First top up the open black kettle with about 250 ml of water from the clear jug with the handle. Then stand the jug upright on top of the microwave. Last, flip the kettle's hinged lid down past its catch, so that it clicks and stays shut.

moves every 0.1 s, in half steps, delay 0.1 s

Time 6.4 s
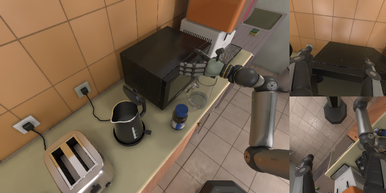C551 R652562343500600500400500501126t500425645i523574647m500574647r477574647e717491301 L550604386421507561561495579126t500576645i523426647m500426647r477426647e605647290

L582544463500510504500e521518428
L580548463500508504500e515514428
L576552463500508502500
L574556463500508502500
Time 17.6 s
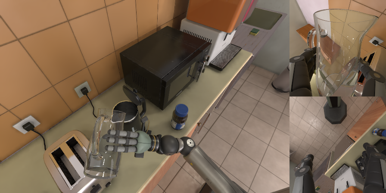C551 R651562343500600500400500501126t500425645i523574647m500574647r477574647e717492301 L465617299409459495461581544099t500558645i523444648m500442648r477440648e580651247

hold
hold
hold
L506490498
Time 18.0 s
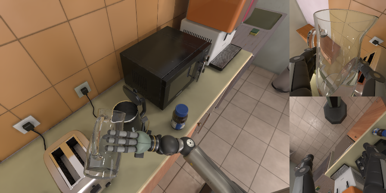C551 R651562343500600500400500501126t500425645i523574647m500574647r477574647e717492301 L465616299409459495461581544099t500558645i523444648m500442648r477440648e580651247

hold
hold
hold
L510492502494502502500
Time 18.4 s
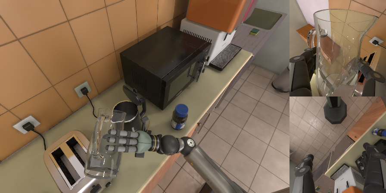C551 R651562343500600500400500501126t500425645i523574647m500574647r477574647e717492301 L465616299409459495461581544099t500559645i523444648m500442648r477440648e580651247

L516496506492502502500
L514498512490502502500
L510500518488500504500
L506498518486500504500
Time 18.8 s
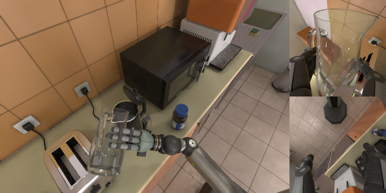C551 R651562343500600500400500501126t500425645i523574647m500574647r477574647e717492301 L467617302409458498461583541099t500559645i523444648m500442648r477440648e581651246

L504498516484500504500
L504494512486500504500
L504492506488500502500
L504490502488500502500
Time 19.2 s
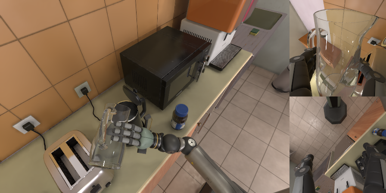C551 R651562343500600500400500501126t500425645i523574647m500574647r477574647e717492301 L468618306410456502459585533099t500559645i523444648m500442648r477440648e580651246

L504490500488502502500
L504488500490502502500
L504490498492500502500
L502492498492500502500e488496496
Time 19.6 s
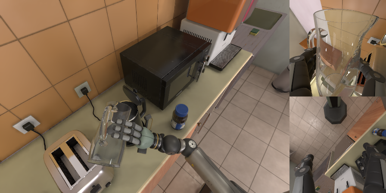C551 R651562343500600500400500501126t500425645i523574647m500574647r477574647e717492301 L468617306410456505459587528099t500559645i523444648m500442648r477440648e579650243

L502490500492500502500i500515501m500515501r500515502e488496494
L502490498492500502500e490496496
L504490498494500502500e490496496
L504490498494500502500e490498496
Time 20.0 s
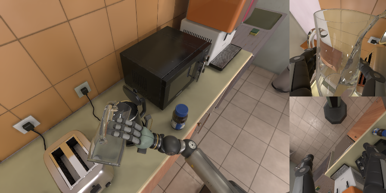C551 R651562343500600500400500501126t500425645i523574647m500574647r477574647e717491301 L468617307411456507458588524099t500559645i523444648m500442648r477440648e578650242

L502490498494500502500e492498496
L502490498492500502500e492496496
L502490500492500502500e492496496
L504492500494500502500e492498496
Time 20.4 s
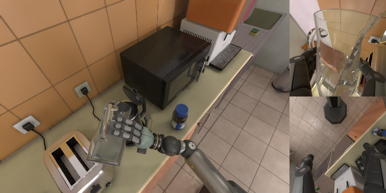C551 R651562343500600500400500501126t500425645i523574647m500574647r477574647e717491301 L468617307411455509458588520099t500559645i523444648m500442648r477440648e577649241

L504492498494500502500t500462497i500518500m500518500r500518501e492498496
L504490498494500502500e492496496
L502490498494500502500e492496496
L502490500494500502500e492496496
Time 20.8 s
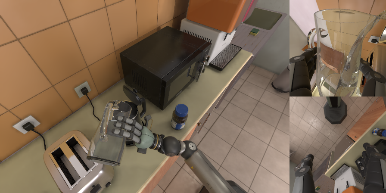C551 R651562343500600500400500501126t500425645i523574647m500574647r477574647e717491301 L468617308411455510457589518099t500560645i523445648m500443647r477441647e576649240

L502490500492500502500e492498496
L504490500492500502500e492498494
L504492498494500502500e492496494
L504490498494500502500e492496496
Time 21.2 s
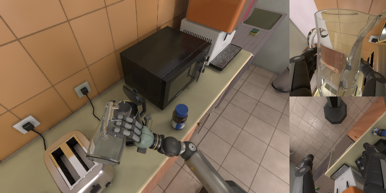C551 R651562343500600500400500501126t500425645i523574647m500574647r477574647e717492301 L468616308411455512457589514099t500560645i523446648m500444647r477441647e576649239

L502490498494500502500e492496496
L502490500494500502500e490496496
L502488500494500502500e490496496
L504488500494500502500e492498496
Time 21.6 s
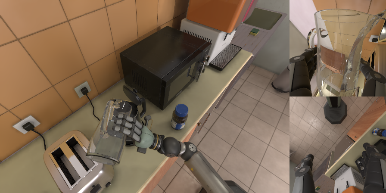C551 R651562343500600500400500501126t500425645i523574647m500574647r477574647e717491301 L468616309412455513456589511099t500560645i523446648m500444647r477441647e575648238

L504488498494500502500e492498494
L502490498494500502500e492496494
L502488498494500502500e492496496
L502490500494500502500e492496496
